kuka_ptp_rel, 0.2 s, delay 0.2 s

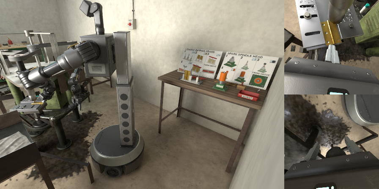R joints 62 14 -124 82 -37 -22 95, 419 -113 540, 7 13 -99, -86 51 0, 81. L joints 67 15 -104 83 -31 -47 -60, 621 44 704, 62 -17 -76, -27 -96 0, 0. Torso joints 686. Base. Camera -316 1129 1330, 5 -90 -44, -100 -5 0

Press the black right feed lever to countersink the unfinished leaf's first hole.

R: PTP_REL {A1 -0.55, A2 -0.17, A3 -0.10, A4 -1.04, A5 0.53, A6 0.31, A7 -0.63}
